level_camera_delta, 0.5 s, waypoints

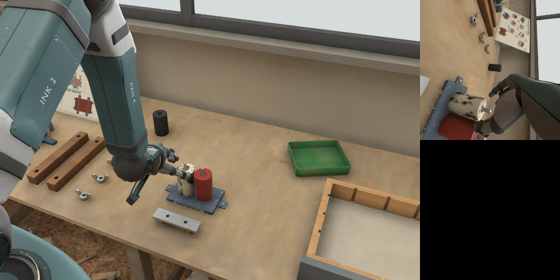R -92 627 711, 65 69 32, -44 0 90, 41, tips 15 8 124, 15 86 126, 6 44 74. Camera 737, -1 61 80, 100 2 0

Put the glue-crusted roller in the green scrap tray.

R508522505500501500490t500506500i500493500m500500499
